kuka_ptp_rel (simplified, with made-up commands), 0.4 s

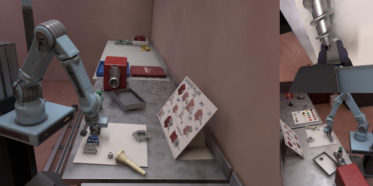R joints 21 34 20 129 -2 29 -124, 429 13 854, -9 24 -97, 94 33 -1, 25. Torso joints 501. Base. Camera 926 -816 1487, -28 88 -39, 94 33 7

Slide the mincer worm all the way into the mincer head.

PTP_REL {A1 0.11, A2 -0.01, A3 0.18, A4 0.26, A5 0.18, A6 -0.74, A7 0.11}
GRIP(0.2)
